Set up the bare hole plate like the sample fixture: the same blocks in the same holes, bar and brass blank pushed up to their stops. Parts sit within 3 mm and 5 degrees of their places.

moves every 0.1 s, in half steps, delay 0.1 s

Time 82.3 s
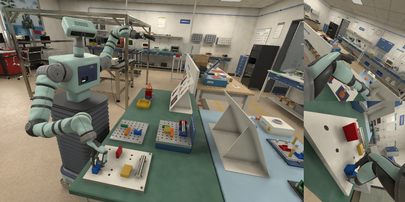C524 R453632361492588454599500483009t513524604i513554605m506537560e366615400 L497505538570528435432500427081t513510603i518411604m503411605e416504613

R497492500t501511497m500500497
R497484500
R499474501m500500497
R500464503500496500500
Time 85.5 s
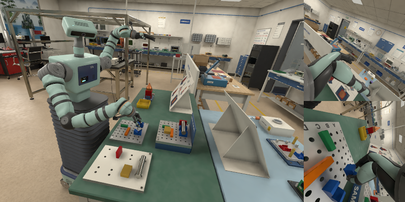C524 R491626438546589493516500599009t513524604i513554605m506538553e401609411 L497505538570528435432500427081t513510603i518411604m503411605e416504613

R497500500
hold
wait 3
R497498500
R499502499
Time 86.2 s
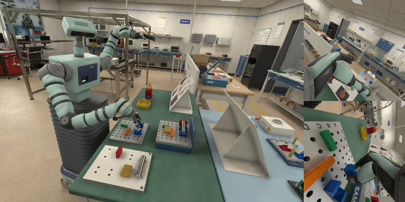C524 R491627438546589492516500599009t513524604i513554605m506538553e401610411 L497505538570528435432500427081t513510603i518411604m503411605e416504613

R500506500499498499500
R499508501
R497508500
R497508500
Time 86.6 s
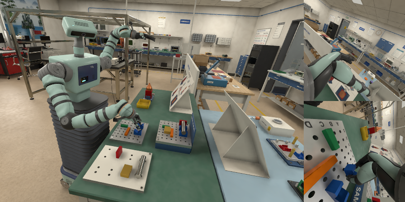C524 R491629438546588492515501599009t512524604i513554605m506538553e401610411 L497505538570528435432500427081t513510603i518411604m503411605e416504613

R497510500
R497508500
R499506501
hold
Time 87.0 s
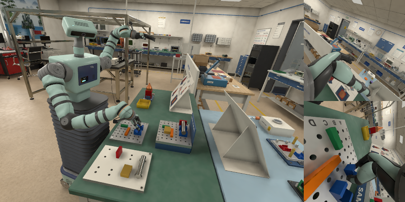C524 R491632437546588492515501599009t513524604i513554605m506538553e400611412 L497505538570528435432500427081t513510603i518411604m503411605e416504613

hold
hold
hold
R499498501500500503500t500506499i501494499
Rt500501500i500499500
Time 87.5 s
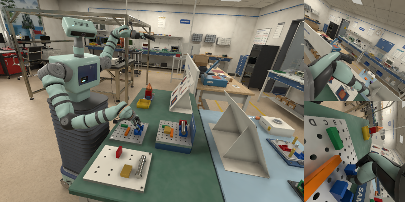C524 R491632438546588492515501599009t512524604i513554605m506538553e400611412 L497505538570528435432500427081t513510603i518411604m503411605e416504613

R500498500501500504500t500499500i500501500
R500496500t500499500i500502500
R499494499500500503500t500498500i500502500
R497492500500500503500t500498500i500503500
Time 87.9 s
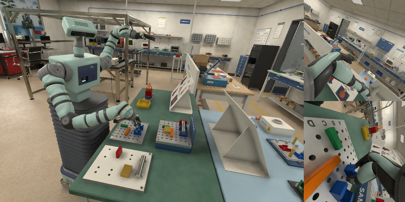C524 R491632438544590493515501599012t512522605i513556605m506538553e401610412 L497506538570528435432500427081t513510603i518411604m503411605e416504613

R499482501t500495500i500505500m500499503
R497472500500502500500m500500505
R497460500500506500500i500503500
R497450500500512500500i500502500m499500505
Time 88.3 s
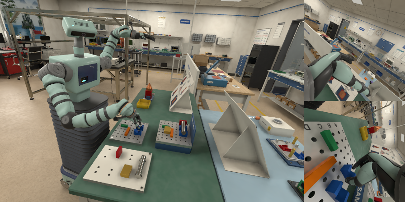C524 R491628438542590492517501599018t512518605i513561605m506537557e402609411 L497505538570528435432500427081t513510603i518411604m503411605e416504613

R496446496500524500500m499499504e502490490
R495448488501532499500m500499504e497494491
R491456478501534499500m500500502
R487466468499534499500
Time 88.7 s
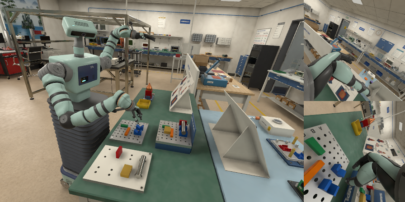C524 R490617436541590484535500594020t512517605i513562605m505536561e402606408 L497505538570528435432500427081t513510603i518411604m503411605e416504613

R485476460499534499500
R482486454500536500500
R481492453500536500500
R483496453499534499500
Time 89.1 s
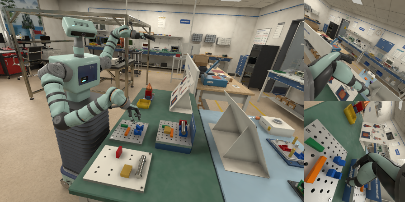C524 R487613426535590474559501580020t512517605i513562605m505537562e398606404 L497505538570528435432500427081t513510603i518411604m503411605e416504613

R482498454499534499500e479510495
R481498453499536499500
R483498453499536499500
R483496453500534500500
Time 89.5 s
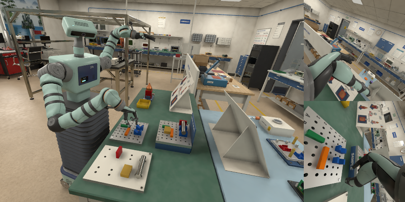C524 R483613415528589465579500562020t512517605i513562605m505537562e392607402 L497505538570528435432500427081t513510603i518411604m503411605e416504613

R483496453500534500500
R483498453497536500500
R483498453497536500500
R482496454499536499500
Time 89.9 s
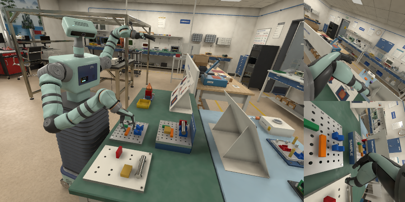C524 R479613404517589458592500538020t512517605i513562605m505537562e388608400 L497505538570528435432500427081t513510603i518411604m503411605e416504613

R481496453499536499500e494506503
R482498451497534500500
R483500453499534501500
R483502453499536501500
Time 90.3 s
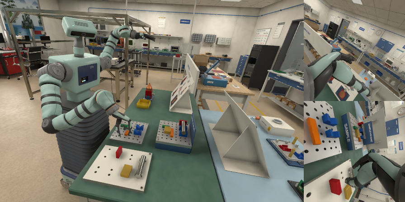C524 R475613393506589454599500512020t512517605i513562605m505537562e387608400 L497505538570528435432500427081t513510603i518411604m503411605e416504613

R485510454497536500500
R487518460497532500500
R490522474499522499500
R493524487500512500500
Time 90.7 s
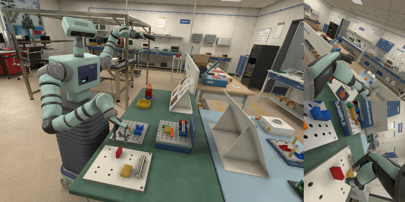C524 R472616384494589454599500487020t512517605i513562605m505537562e386609400 L497505538570528435432500427081t513510603i518411604m503411605e416504613

R496518496
R497510500
hold
hold
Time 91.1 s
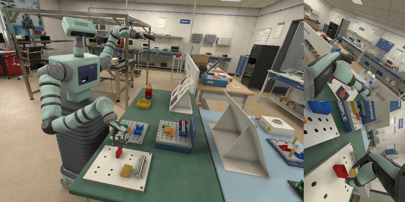C524 R471620383493589454599500484020t512517605i513562605m505537562e385611401 L497505538570528435432500427081t513510603i518411604m503411605e416504613

hold
R500506500499504499500t501506500i500495500
R500514500499506499500
R500520500500506500500i500495500
R500524503500506500500t500505500i500495500
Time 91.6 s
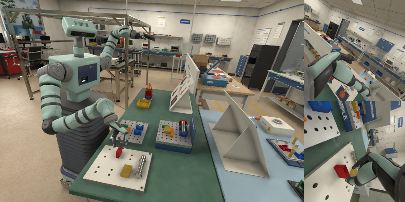C524 R471622383492588454598499482014t513521605i513559605m505537562e384611402 L497505538570528435432500427081t513510603i518411604m503411605e416504613

R499522501t500504500i500495500
R499518501t500504500i500495500
R497514500t500505500i501495500
R497508500t500505500i501495500
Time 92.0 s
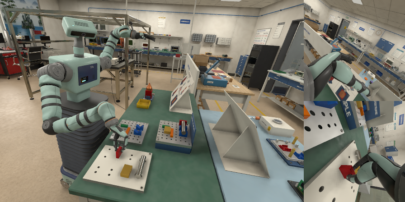C524 R471627383491588454598500479007t513526605i513554605m505537562e384613403 L497505538570528435432500427081t513510603i518411604m503411605e416504613

Rt500503500i501495500
Rt500503499i500497499
R500498500t501507497i501493497m500500499
Rt501511496i501489496m500500497
